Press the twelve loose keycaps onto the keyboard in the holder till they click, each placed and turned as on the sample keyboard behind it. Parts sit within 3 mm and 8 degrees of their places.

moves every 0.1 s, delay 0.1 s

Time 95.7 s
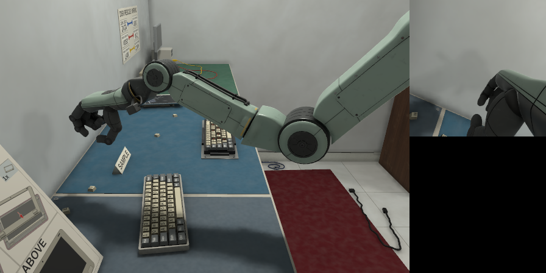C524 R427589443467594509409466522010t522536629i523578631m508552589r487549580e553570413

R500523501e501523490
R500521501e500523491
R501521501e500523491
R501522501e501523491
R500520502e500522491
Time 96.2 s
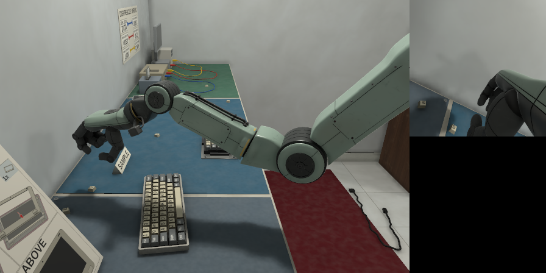C524 R427602442467594509409466522010t522536629i523578631m508552589r487549580e553582413

R500520502e500522491
R500518501e500522491
R500512501e499519491
hold
hold
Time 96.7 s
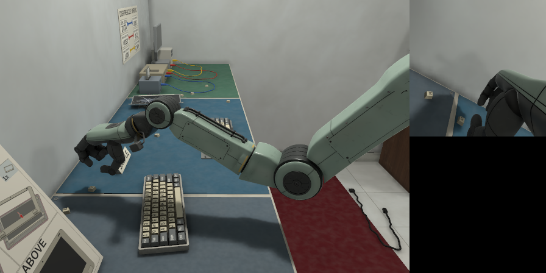C524 R427610442467594509409466522010t522536629i523578631m508552589r487549580e553592413

hold
R501502502
hold
R498504503499500498500
R492511504498499493500
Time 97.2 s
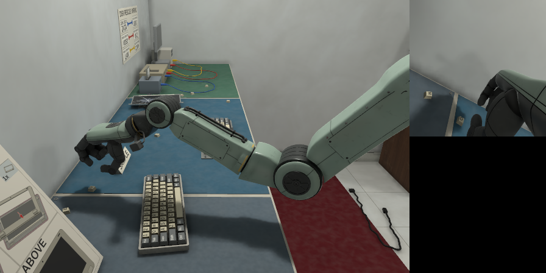C524 R427610443467594509408466522010t522536629i523578631m508552589r487549580e553593413

R488516504497498488500
R486518504496497484500
R488518503495497483500
R491519502496497485500
R495520501497498489500
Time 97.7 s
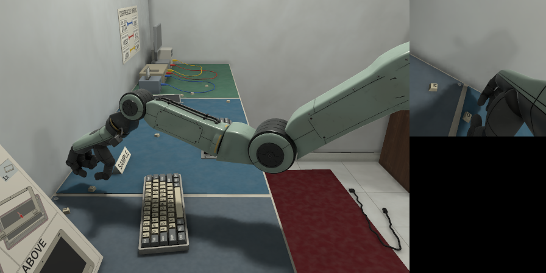C524 R422619444493600502402493519010t522536629i523578631m508552589r487549580e539579418

R498518501
R500514502
R500510502
R500507502
R500503502500499500500
